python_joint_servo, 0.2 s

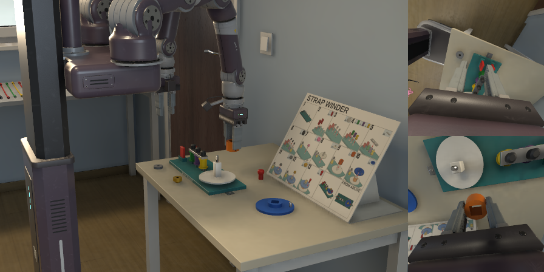R joints -28 70 8 86 -1 15 26, 435 6 106, 1 0 -100, -3 100 0, 40. L joints 15 53 9 132 0 -15 -95, 300 256 172, -1 0 -100, 98 19 -1, 37. Torso joints 839. Base. Camera -356 -1497 629, 40 87 -28, 91 -42 0
right.servo_j([-0.482, 1.230, 0.134, 1.503, -0.015, 0.265, 0.461])
right.gripper.move(0.040)
left.servo_j([0.270, 0.932, 0.161, 2.311, 0.005, -0.259, -1.655])
left.gripper.move(0.037)
torso.move(0.839)
base.move(0.000, 0.000, 0.000)

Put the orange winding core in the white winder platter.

right.servo_j([-0.493, 1.094, 0.215, 1.699, -0.019, 0.137, 0.460])
right.gripper.move(0.031)
left.servo_j([0.270, 0.932, 0.160, 2.310, 0.006, -0.258, -1.656])
